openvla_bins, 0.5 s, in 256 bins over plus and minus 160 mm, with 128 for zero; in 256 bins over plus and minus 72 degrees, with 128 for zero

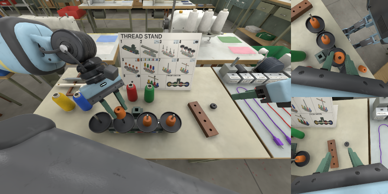R 343 -8 339, -14 13 98, 96 -21 16, 52. L -92 47 335, 36 80 48, -71 57 -42, 34. Base. Head 17 53. Camera 1220, 0 -60 -80

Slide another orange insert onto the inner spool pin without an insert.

128 128 128 128 128 128 121 127 146 153 128 127 129 46 128 128 128 128 128
